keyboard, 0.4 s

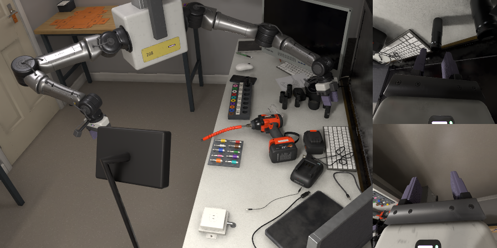R -480 922 1125, 0 100 0, -89 0 45, 64. L 565 991 1317, 23 91 -34, 83 0 56, 36. Base. Camera 1091, -7 62 78, 99 12 0

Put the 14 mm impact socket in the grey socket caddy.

L> a1 f28
